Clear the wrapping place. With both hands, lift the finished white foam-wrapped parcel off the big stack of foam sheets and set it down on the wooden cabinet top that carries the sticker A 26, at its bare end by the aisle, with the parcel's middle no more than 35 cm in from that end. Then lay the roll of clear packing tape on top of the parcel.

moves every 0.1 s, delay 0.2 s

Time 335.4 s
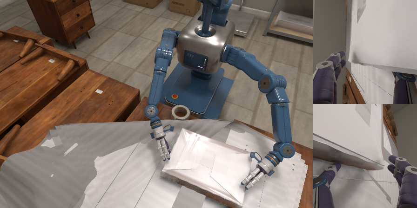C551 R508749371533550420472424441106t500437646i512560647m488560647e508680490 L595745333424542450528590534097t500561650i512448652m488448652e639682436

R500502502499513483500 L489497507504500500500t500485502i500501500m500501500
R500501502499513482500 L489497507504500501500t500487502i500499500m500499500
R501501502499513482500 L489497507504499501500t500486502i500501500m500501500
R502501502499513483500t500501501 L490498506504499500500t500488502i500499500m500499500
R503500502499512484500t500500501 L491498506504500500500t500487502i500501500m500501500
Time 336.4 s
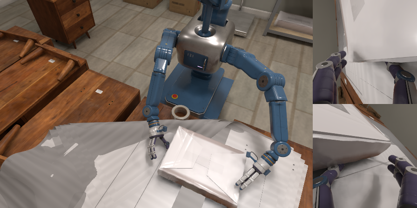C551 R501753374521539410425447459098t500445647i512560647m488560647e508679490 L592748334429553454538584538081t500553650i512455651m488455651e637680436

R506497500498506492500t500489498 Lt500485499i500499499m500499499
R506496499t500488498 Lt500507497i500486497m500486497
Rt500487498 Lt500511496
Rt500487497 Lt500511496
Rt500487497 Lt500507498i500495499m500495499
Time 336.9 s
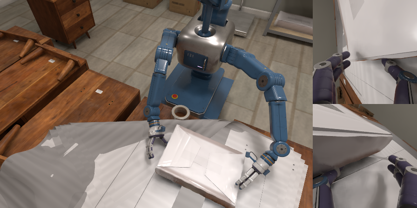C551 R500754375519537409419453464100t500443646i512560647m488560647e508679490 L592747334429553454538584538081t500551647i512453648m488453648e636679436

Lt500505499
Rt500493498
hold
Rt500495499 Lt500502501
Rt500496499 Lt500501502
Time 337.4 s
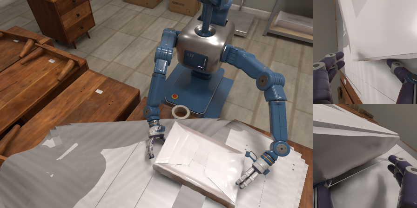C551 R500754375520535409419454464108t500435645i512560647m488560647e508680490 L591747334429553454538584538096t500559643i512446647m488446647e636679436

Rt500497499
Rt500496499i500502500m500502500 Lt500501502i500498500m500498500
R504496500501502501500 L496501504t500501501
R502495500501501503500i500502500m500502500 L497500503502499503500t500502501i500496500m500496500
R498494501500501505500 L498500502t500502500
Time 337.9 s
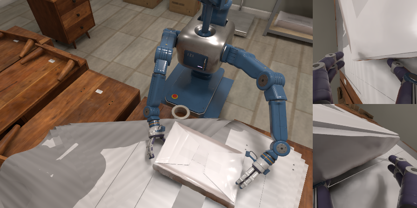C551 R501754375521535409419453464109t500435645i512562647m488562647e508680490 L591747334429553454538584538098t500560645i512444647m488444647e636679436

R496493503500500506500t500495500i500502500m500502500 L500499502501500502500t500504500i500496500m500496500
R495493504500499507500 L501498501
R495493504499497508500i500502499m500502499 L502497501t500506500i500496500m500496500
R497493504499496509500m500501500 L503497502499500500500t500505499
R499493504500496510500t500497500i500502500m500502500 L503497502t500506499i500496500m500496500
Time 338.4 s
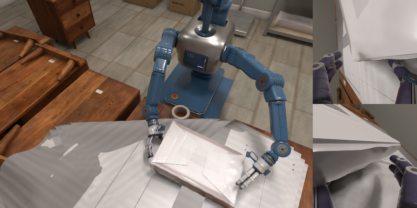C551 R498751375520535408427443463115t500431645i512564647m488564647e507678490 L591746334428553455537584539107t500564646i512440647m488440647e636681435

R500492504500496510500i500502500 L503496501499500500500t500505499
R500492504499496510500i500502500m500502500 L502497501499500499500t500505499i500496499m500496499
R501493504499495510500i500501500
R502493503499495511500t500498500i500502501m500502500 L501497502498501499500t500503500i500496500m500496500
R502493503499495511500i500501500 L502498502t500501500
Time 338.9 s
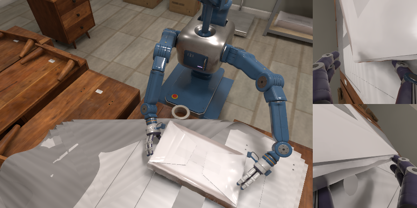C551 R497748376521536409443429459120t500430645i512567646m488567647e507676491 L592746333428553455539584537121t500572644i512434646m488434646e636681435

R503493504499495511500t500499500 L502498502499501499500t500500501
R504494504499495510500 L502499502499500499500t500498501
R505495504500496510500 L501500502499500499500
R505495504500496509500t500501501 L502500503499500499500t500497501
R505495504499496509500 L502500503
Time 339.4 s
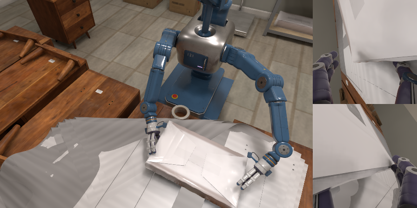C551 R497746376521537410460419457122t500429645i512568646m488568647e507674492 L592746332429554455541584535123t500572645i512432647m488432647e635682435

R505496504499496508500t500501501 L502500503499500500500t500498501
R505496504500496507500t500501501 L501500503t500498501
R505496504500497506500 L501500503499500500500
R505497503500498506500t500502500 Lt500498500
L500500503499500500500
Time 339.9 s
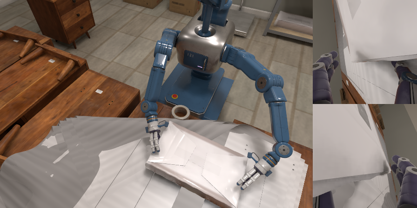C551 R499745377522538410475413457122t500429645i512568646m488568647e508672492 L593747333429554455542584534121t500570646i512432647m488432647e636682435

Rt500503501
R503498503
Rt500504502
hold
Rt500505501 L500498502
L500497499498499502500
Rt500505501 L500496495496498503500
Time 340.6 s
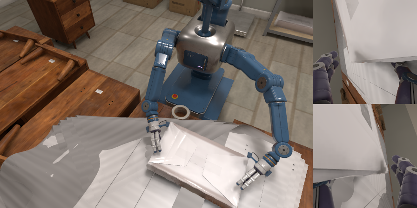C551 R499745377522539411479412457122t500430645i512568646m488568647e509672492 L593747333429554455543584533120t500569645i512432647m488432647e636682435

Rt500505502 L498495488494496505500
L495495482493495506500
L492496482493495505500
R504497502501499499500 L490498485494496504500
R505497501 L491498492495497503500
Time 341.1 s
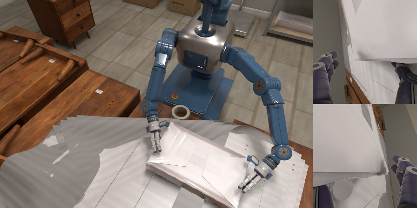C551 R499746377522539411479412456121t500430645i512568646m488568647e509672492 L591746324428545447535589528121t500570645i512432647m488432647e631689433

R507497500500498499500 L492499499497498503500
R509496500500498499500t500505502 L492498504
R510497499500498499500 L492499506
R511497498500498498500 L493499506503498504500t500497502
R512497498500498498500t500507502 L494499506506496508500t500496502
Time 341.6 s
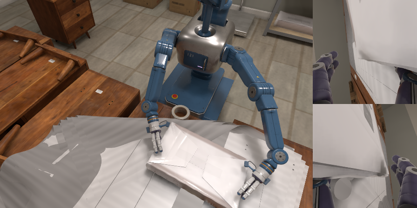C551 R501745376525540412482412455122t500429645i512568646m488568647e509673492 L588746321429541443533591524122t500571645i512432647m488432647e628693432

R513497497500498498500 L495500505510494512500t500495502
R513497497500498497500t500508503 L497501504512492515500
R513498497500499497500 L497502503514490517500t500494502
R513497496499499497500t500510504 L497501504515489518500
R513498496t500511504 L496501505515489519500t500496501
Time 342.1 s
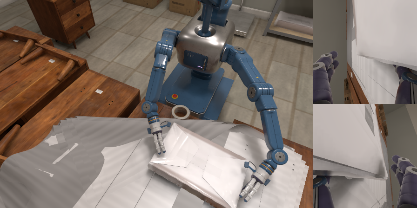C551 R504745375530542414486413453124t500427644i512568646m488568647e508674492 L589746319430539441517590540120t500569646i512432647m488432647e628696432

R513498496498500495500t500512504 L496501505515489519500
R513498496t500513504 L496501505514489520500
R513498496498501496500t500514505 L496501506514490520500t500502500
R513497496498501496500t500514505 L496500507515490520500t500505499
R512497496t500514505 L496500508515490520500t500508498
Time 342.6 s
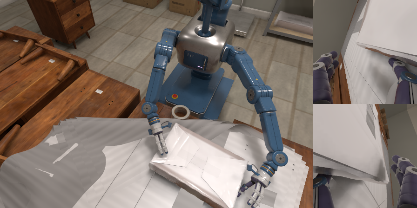C551 R506745374533542416488413452123t500428644i512568646m488568647e508675491 L592749317431536437491582557113t500562647i512432647m488432647e629699432

R511497497498502495500t500515505 L495500509515490520500t500511497
R511497497t500515505 L495500509515491520500t500513496
Rt500515505 L495500509514492520500t500516495
Rt500515505 L496501509514492520500t500519494
Rt500515504 L495500510513493518500t500522493
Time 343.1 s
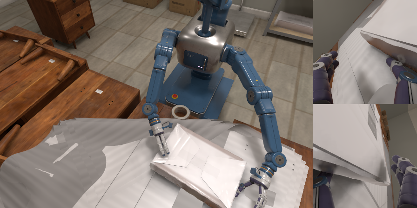C551 R507745374534543416489413451122t500429645i512568646m488568647e508676491 L594753316433533433462561569108t500557648i512432647m488432647e629701432

Rt500515504 L494499510512494516500t500524493
Rt500515504 L493498509510496513500t500525492
Rt500515504 L492496509507498510500t500525492
L491494509505499507500t500524491
R508495499498502496500 Lt500525491
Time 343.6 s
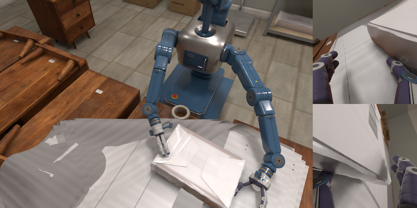C551 R507746374534543416489413451120t500431646i512568646m488568647e508676491 L595756317434531432443538573111t500560647i512432647m488432647e629703432

Lt500525491
Lt500524491
hold
Lt500523491
L492493508
Lt500522491
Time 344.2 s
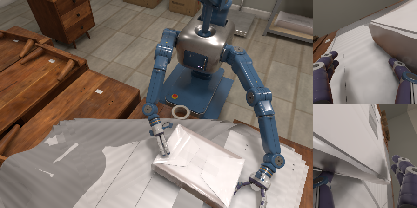C551 R508746373535542416488413452120t500431646i512568646m488568647e508676491 L595756317433531432442536573117t500566645i512432647m488432647e629703432

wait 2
Lt500520492
Rt500515503
Lt500519493
Rt500514503 Lt500518493
hold
Lt500517494
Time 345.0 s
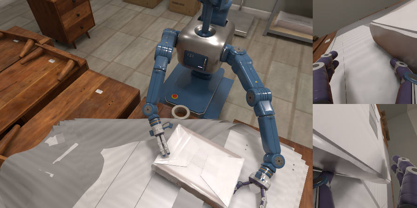C551 R508746373535542416488413452119t500432646i512568646m488568647e508677491 L595756317433531432442536573118t500566645i512432647m488432647e629703432

hold
Rt500512503
R507493499 L492491508t500516495
R507491499 L492488508501500503500
R507487500t500512504 L492484508500501503500
R507484501 L492480508500502504500
R505481501 L491478510501504504500
R503479502498503497500 L490476513501506505500
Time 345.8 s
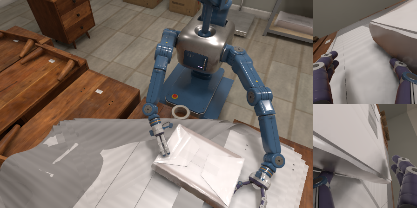C551 R508743373535542416488413452121t500430645i512568646m488568647e509675491 L595754317432529433443537574117t500566646i512432647m488432647e630701432

R501478504498504497500 L489475517501508505500t500517494
R500479504t500515504 L489475520500509505500
R500481504499504496500 L488476521501510504500
R500483504t500516504m500498500 L487479520501509504500
R502485503499504496500m500497501 L488482517502507504500
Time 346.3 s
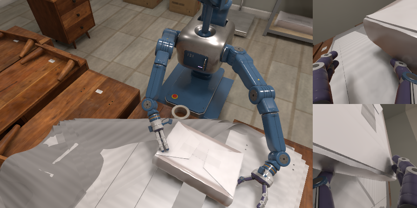C551 R505736375533541415488413453123t500429645i512568646m488570646e509669494 L593746322424527441452538579118t500567646i512432647m488432647e633697432

R503489502t500517504m500496501 L489486514502505505500t500517493
Rm500495501 L491489511
Rm500494501 Lt500518493
Rm500494502 Lt500518493
Rt500516504m500493502
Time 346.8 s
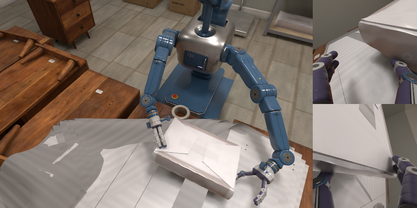C551 R503733376532542415488413453122t500430645i512568646m488571645e509666495 L592743326418526449460537584118t500567646i512432647m488432647e634696432

Rm500492503
Lt500517494
R507492500m500491503 L492489507
R507488500m500490503e498509493 L492485507e491504498
R508483500t500517504e497504493 L492480507e491499498
R508479500m500489503e497499493 L492475507t500515495e491494498
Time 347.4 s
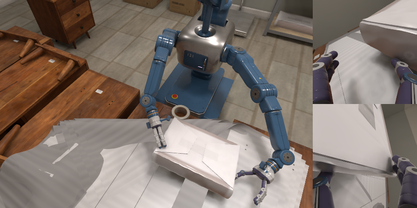C551 R503732376532541415488412453122t500430645i512568646m488571646e510665495 L592742326418526449460538584120t500569645i512432647m488432647e634695432

R508476500t500517505e497497493 L492472507e491491498
R507472500m500488504e497494493 L492468507e491487498
R507467500m500487504e498491494 L493464507e492484498
R508468501t500518505e497492494 L493465507e492485498
R508474501m500487503e497495493 L493469507e491489498
